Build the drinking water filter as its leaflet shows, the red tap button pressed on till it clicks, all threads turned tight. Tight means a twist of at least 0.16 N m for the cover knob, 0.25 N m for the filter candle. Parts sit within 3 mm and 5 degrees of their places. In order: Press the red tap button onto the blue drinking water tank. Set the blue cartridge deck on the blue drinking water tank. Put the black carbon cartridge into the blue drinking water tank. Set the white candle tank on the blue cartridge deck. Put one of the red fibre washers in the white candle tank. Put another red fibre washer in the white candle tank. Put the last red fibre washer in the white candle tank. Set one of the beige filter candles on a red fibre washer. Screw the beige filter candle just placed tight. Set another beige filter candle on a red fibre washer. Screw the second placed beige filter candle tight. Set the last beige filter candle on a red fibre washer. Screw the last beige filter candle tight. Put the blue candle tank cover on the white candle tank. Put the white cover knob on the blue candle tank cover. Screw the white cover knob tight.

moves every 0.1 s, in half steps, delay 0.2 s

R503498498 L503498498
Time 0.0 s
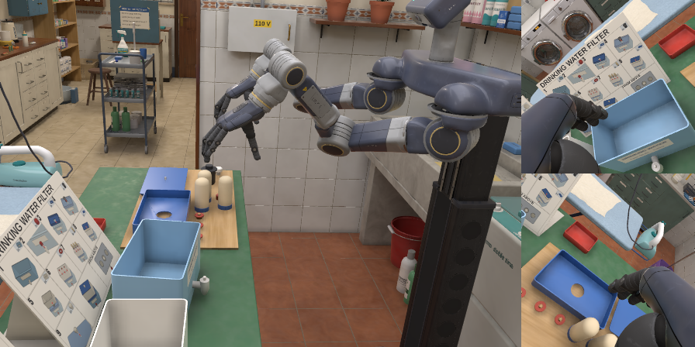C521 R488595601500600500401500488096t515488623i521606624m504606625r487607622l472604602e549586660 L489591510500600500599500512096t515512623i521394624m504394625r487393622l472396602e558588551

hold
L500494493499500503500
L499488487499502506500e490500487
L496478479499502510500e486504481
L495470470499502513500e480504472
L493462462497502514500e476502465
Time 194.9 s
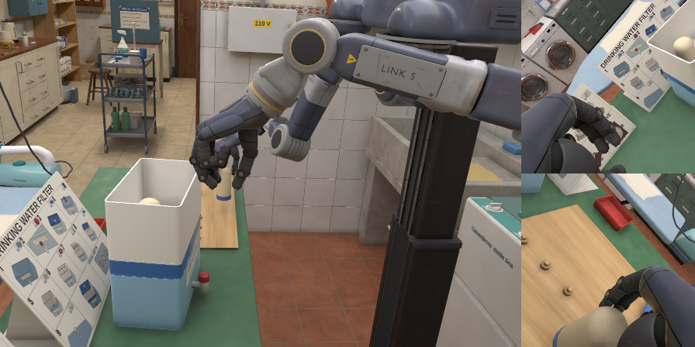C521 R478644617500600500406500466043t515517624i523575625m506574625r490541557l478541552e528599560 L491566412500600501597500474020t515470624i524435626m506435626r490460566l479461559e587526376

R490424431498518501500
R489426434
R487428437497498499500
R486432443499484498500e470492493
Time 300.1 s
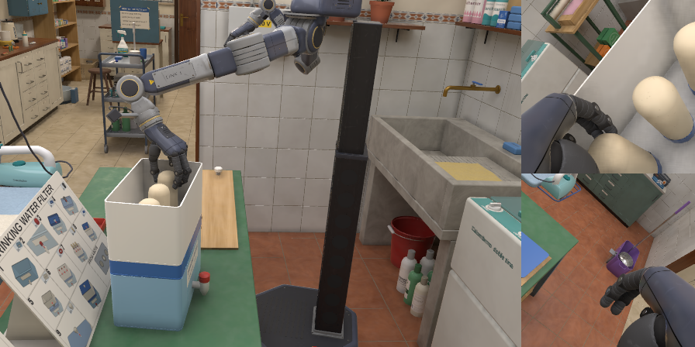C521 R481565757500600500402500483053t515513624i524581626m507581625r490540566l479539559e557570776 L448613519500600500410500544045t515483625i524424626m506423625r490460566l479461559e496537546

L504498500500600500500i499511498r500500497e564462470
L503498498500600500500r500500497l500500498
L503498498500600500500r500500497l500500498e572460479
L503498501498600501500i500508499l500500498
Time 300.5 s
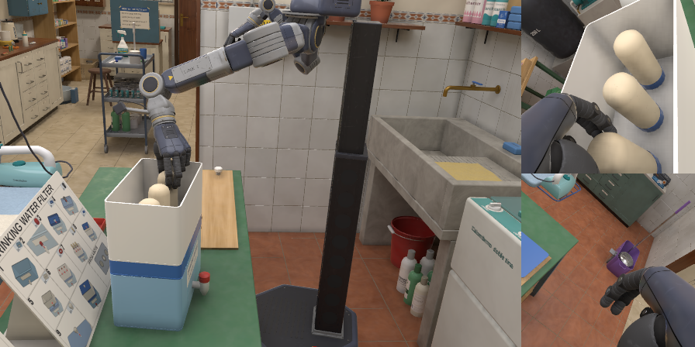C521 R481565757500600500401500483053t515513624i524581626m507581625r490540566l479539559e558570776 L448613520500600500449500586042t516481624i523424626m506424625r490460562l479460556e508529540

L503498501498600501500t499482496r500499497l500499498e581470487
L502498499501602502500e576470493
L503498498501598502500e558468499
L503498498498572501500r499499499l500499499
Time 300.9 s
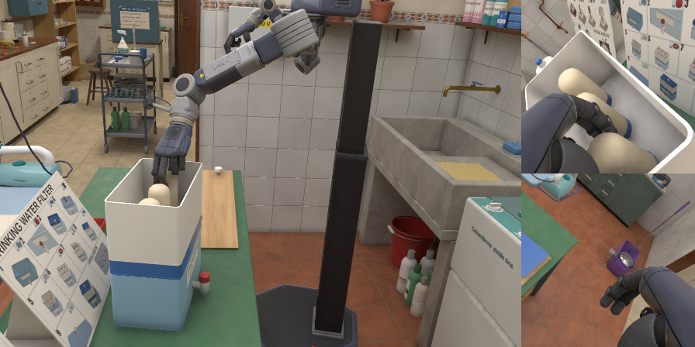C521 R481565757500600500402500483053t515513624i524581626m507581625r490540566l479539559e557570776 L448614520500600500532500595042t516482625i524425625m506424625r491460559l479460553e524522536

L502498499498542501500
L501498497501528502500
L502498499501526502500r500499499e492476505
L502498499500526500500
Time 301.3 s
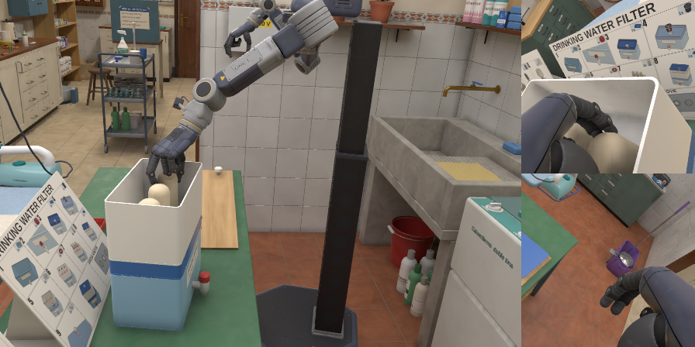C521 R481565757500600500402500483053t515513624i524581626m507581625r490540566l479539559e557570776 L448614520500600499577500563042t516481624i524425626m506424625r490459557l478459552e533516536

L502498499500526500500e479472508
L502498499500526500500e493486504
L502498499500522500500e504500500
L501498497499512503500
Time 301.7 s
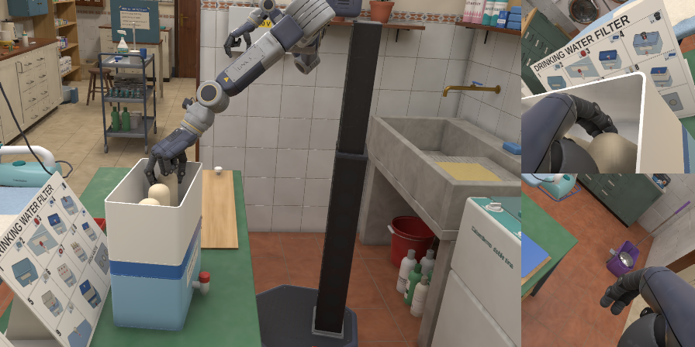C521 R481565757500600500402500483053t515513624i524581626m507581625r490540566l479539559e557570776 L448614520500600500588500547042t515481624i524425626m506424625r490458556l478459551e530510537

hold
hold
hold
Lt500489498i499505499m500505498
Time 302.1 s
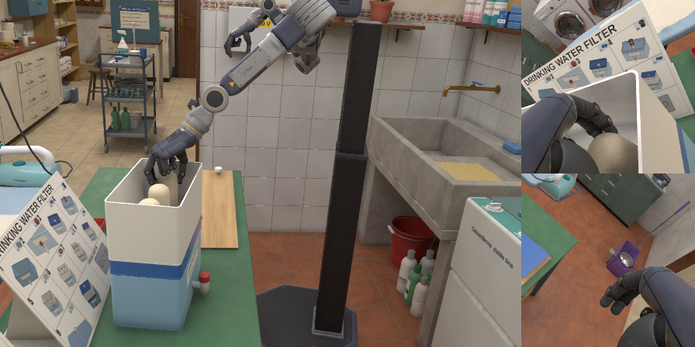C521 R481565757500600500402500483053t515513624i524581626m507581625r490540566l479539559e557570776 L448614520499600500593501537042t516482624i524425626m506424625r490458556l478459551e531510537

L502498499500498500500t500498500i500501500m500501500e502502499
L502498499500494500500t500501500i500499500m500499500e500500500
L503498501500490500500t500502500i500497500m500497500e496498500
L503500501499480498500t500502500i500496500m500496500e497504499
L503500501500472500500t500504500i500494500m500495500r500501501l500501501
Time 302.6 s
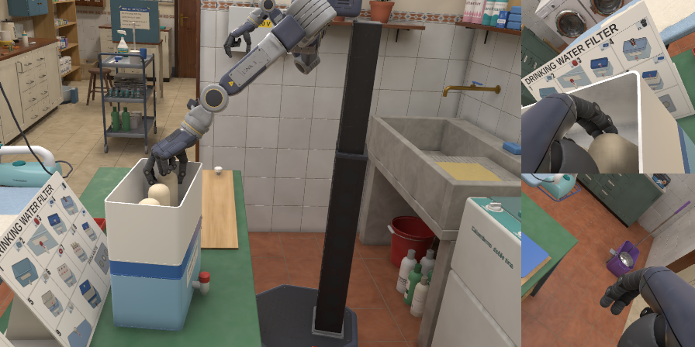C521 R481565757500600500402500483053t515513624i524581626m507581625r490540566l479539559e557570776 L448614520499600500592501539045t516484625i524425626m506424626r490458556l478459551e531511537

L503498501500468500500i500496500m500497500r500503503l500501504
L503498501500464500500t500502500m500499500r500501506l500501503
L503498501500464500500r500500505l501501506
L501498502500458500500r500501503
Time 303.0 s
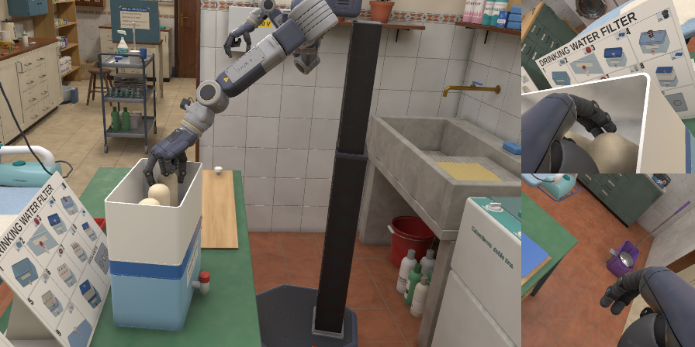C521 R481565757500600500402500483053t515513624i524581626m507581625r490540566l479539559e557570776 L448614520500600500583500556054t516488624i524419626m506418625r490459558l478459553e533514536

L501500502500434500500r500500502l501501503e470528497
L500500500500412500500i499500500r500500502
L500498500500402500500r500500502l500500501e428534505
L501500502500400500500r500500502
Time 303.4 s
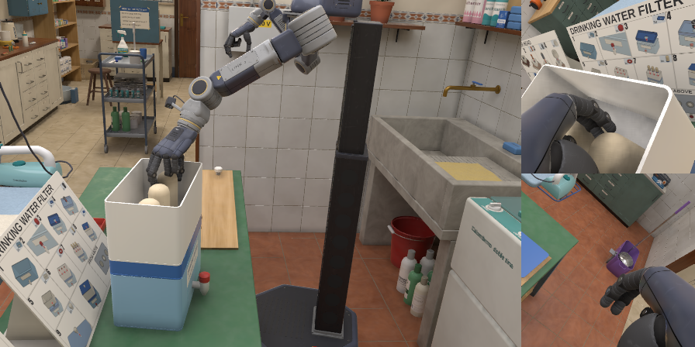C521 R481565757500600500402500483053t515513624i524581626m507581625r490540566l479539559e557570776 L449614520500600500556500583055t515488624i524418626m506419625r490460563l479461558e531521535

L503500501500402500500e419528518
L504500502502402499500t499500500
L502498503502400499500
L504500502502400499500e421528533
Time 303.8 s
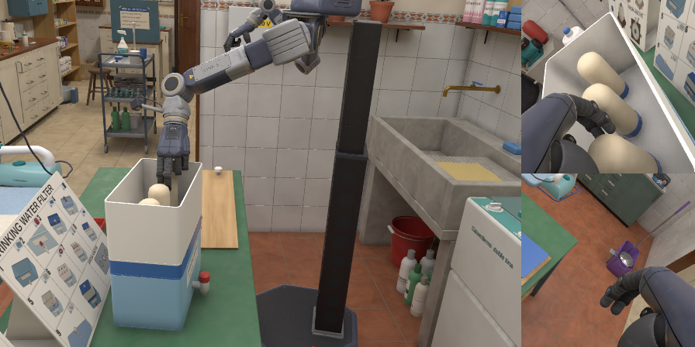C521 R481565757500600500402500483053t515513624i524581626m507581625r490540566l479539559e557570776 L448614519499600500485500599054t515488624i523418626m506419625r490460565l479461559e515528537

L504500502502402499500
L501498502500414500500t500494500i500506500m500506500
L502500503500450500500t500488500i500512500m500512500
L503500501500484500500t500488500i500512500m500512500
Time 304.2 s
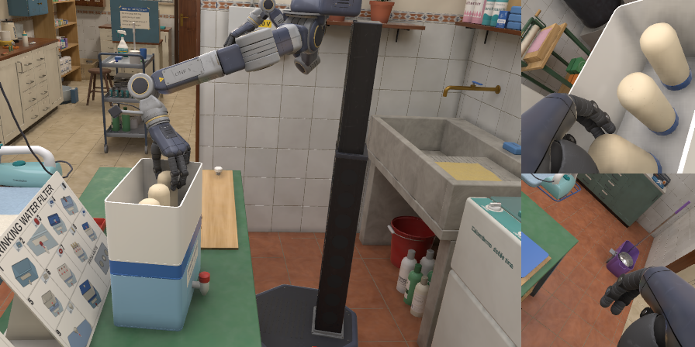C521 R481565757500600500401500483053t515513624i524581626m507581625r490540566l479539559e557570776 L448613519499600500421499561054t515488624i523418626m506419625r490460566l479461559e500535543

L503498501500500500500t501499499i500500499m500500499
L501498502500516500500t502491498i499501499m500501498r500499498l500500498e501488497
L500500500500554500500t502484497i499504499m500504498r500500497
L502498499500586500500t501484497i499507499m500507498r500500497l501500497
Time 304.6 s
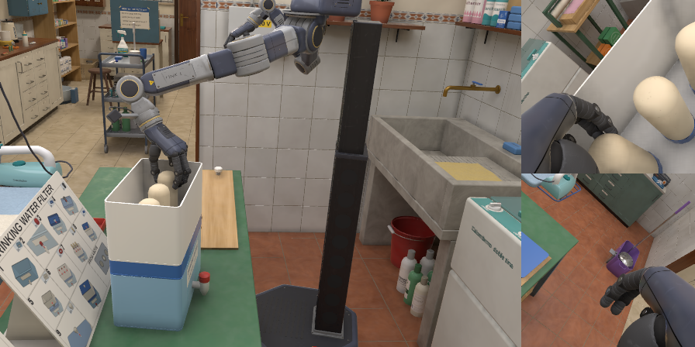C521 R481565757500600500402500483053t515513624i524581626m507581625r490540566l479539559e558570776 L449613519500600500409500542044t514484625i524425626m506425626r490460566l479461559e496538546

L504496500500598500500t501484497i500511498m500510497r500500497e563458468
L503498498498602501500r500500497l501499498
L502498499498602501500m500510498r500500497l501499498e570462475
L502496499500600500500t500483497i499509499m500508498r500500497l500500498
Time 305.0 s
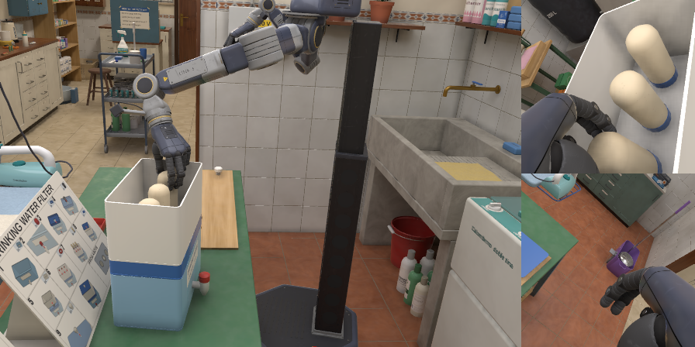C521 R481565757500600500402500483053t515513624i524581626m507581625r490540566l479539559e557570776 L448614520500600500445500584043t515481624i523423625m506424625r490460562l479461556e505531541

L502498499500598500500l500500498e578464485
L500498500500600500500m500508498r500499498l500500498
L503498501500600500500e572470495
L503498501501590502500t501482497r499499498l500499498
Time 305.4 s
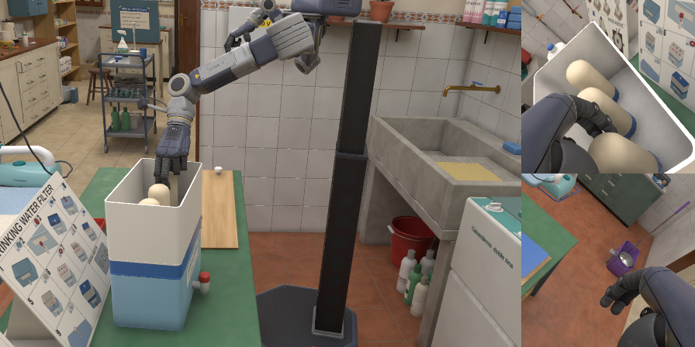C521 R481565757500600500402500483053t515513624i524581626m507581625r490540566l479539559e557570776 L448614520500600500510500599043t515482624i524425625m506425625r490460559l479460554e521523536

L503498501501564502500e525470503
L502498499499538503500
L500498500501528502500r500498499l500499499
L501498502501526502500
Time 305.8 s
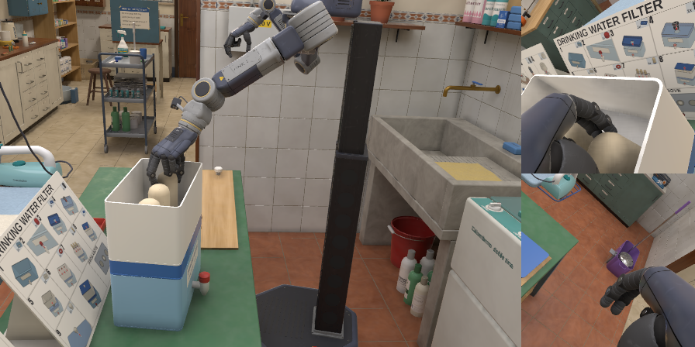C521 R481565757500600500402500483053t515513624i524581626m507581625r490540566l479539559e557570776 L449614520500600500575500566043t515482624i524424625m506424625r490459556l478459551e533517536

L501498502500526500500
L503498501500526500500e483476506
L502498499500526500500e498496501
L500498500498518501500
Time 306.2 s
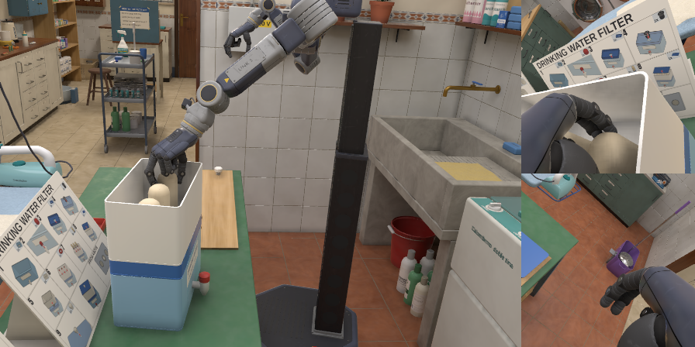C521 R481565757500600500402500483053t515513624i524581626m507581625r490540566l479539559e557570776 L449614520500600500587500549043t515482624i524424625m506424625r490457556l478458551e531512537

hold
hold
hold
Lt500486498i499507499m500506499
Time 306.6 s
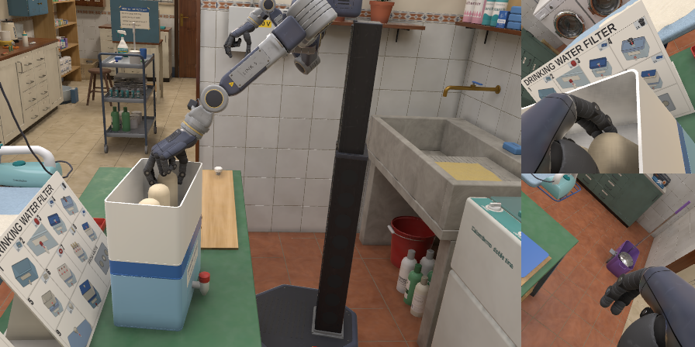C521 R481565757500600500402500483053t515513624i524581626m507581625r490540566l479539559e557570776 L448614520500600499593500537043t515482624i524424625m506425625r490457556l478458551e531511537

L503498501501498502500t500495500i500503500m500502500
L503498501501494502500t500501500i500499500m500499500e502502499
L503498501500490500500t500501500i500498500m500498500e502502499
L504500502500480500500t501502500i500496500m500497500e503508498
L504500502500468500500t501503500i500495500m500496500
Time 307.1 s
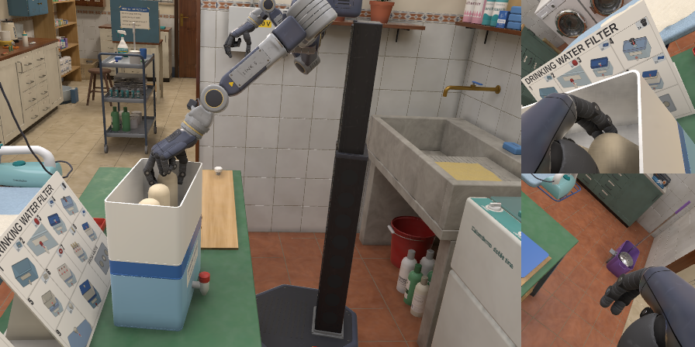C521 R481565757500600500402500483053t515513624i524581626m507581625r490540566l479539559e557570776 L448614520499600500592501539045t515484625i524424626m506424626r490457556l478458551e531511537

L502498499500462500500t500504500r500501502l500501501
L502498499500462500500t500502500m500498500r500502506l501502505
L502498499500462500500r500501504l500502504e493522497
L502498499500444500500r500501507l501501505
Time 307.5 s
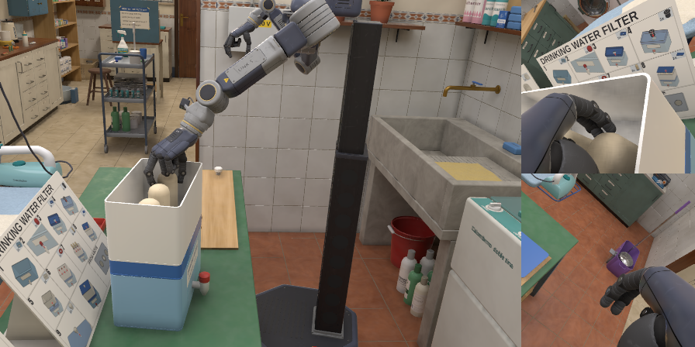C521 R481565757500600500402500483053t515513624i524581626m507581625r490540566l479539559e557570776 L448614520500600500582500558053t515487625i524419626m506420626r490457556l478458551e534516536

L501498502500418500500l500501504e457532499
L501500502500404500500r500501504l501501504
L501500502500402500500r500500502l500500502e423528508
L504500502500402500500
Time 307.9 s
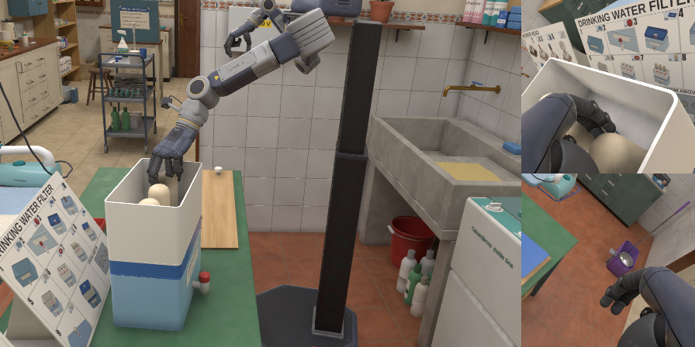C521 R481565757500600500402500483053t515513624i524581626m507581625r490540566l479539559e557570776 L448614519500600500556500583054t515488625i524418626m506419626r490459563l478461556e530522535

L503500501502400499500e416530520
L502500503502400499500
L502498503502402499500
L504500502502402499500e429536533
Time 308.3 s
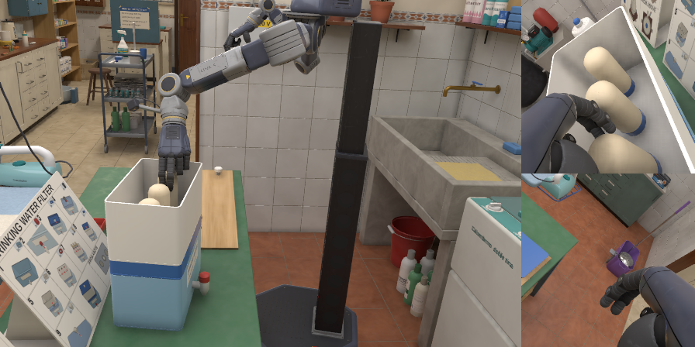C521 R481565757500600500402500483053t515513624i524581626m507581625r490540566l479539559e557570776 L448614519499600500475500597054t515488625i524418626m506419626r490460566l478461559e513529538

L503500501502402499500t500498500i500502500m500502500
L501500502502430499500t500490500i500510500m500510500
L502500503502470499500t500488500i500512500m500512500
Lt500499500i500501500m500501500
